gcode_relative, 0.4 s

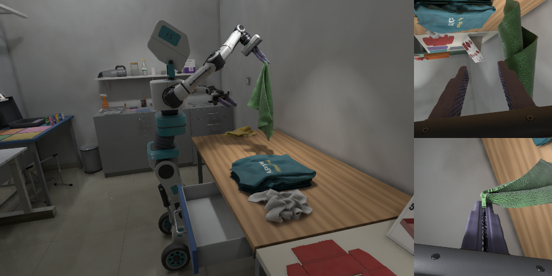R 636 -195 1381, 54 -40 -74, -57 47 -68, 3. L 455 -56 1120, 31 -89 -33, 94 33 0, 49. Base. Camera -79 -1556 1381, 22 93 -29, 97 -24 -5

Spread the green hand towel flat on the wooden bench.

T1 G91 G1 X0.0 Y0.0 Z0.0 A0.0 B0.0 C0.0 S5.0
T2 G91 G1 X17.8 Y-26.8 Z10.5 A2.9 B1.1 C9.9 S49.3
